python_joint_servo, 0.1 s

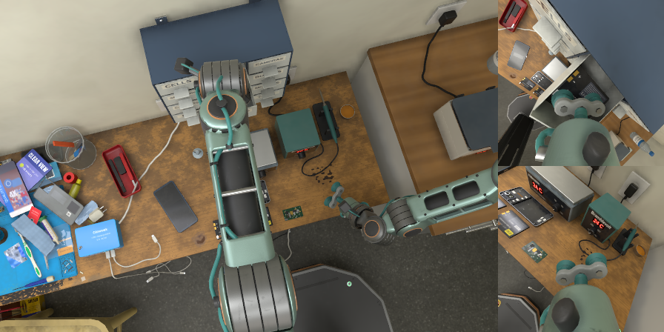R joints 87 23 47 117 5 60 83, 502 -52 112, 70 32 -64, 68 -57 46, 40. L joints 135 -3 3 60 -6 -58 -136, 727 181 481, 28 -8 -96, 52 -82 22, 0. Torso joints 751. Camera 395 223 1281, 21 -5 -98, -25 -97 0
right.servo_j([1.513, 0.403, 0.820, 2.035, 0.080, 1.047, 1.457])
right.gripper.move(0.040)
left.servo_j([2.355, -0.052, 0.046, 1.049, -0.110, -1.008, -2.381])
left.gripper.move(0.000)
torso.move(0.751)

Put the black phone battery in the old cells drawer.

right.servo_j([1.513, 0.403, 0.819, 2.035, 0.079, 1.048, 1.456])
left.servo_j([2.347, -0.056, 0.039, 1.081, -0.115, -0.966, -2.381])
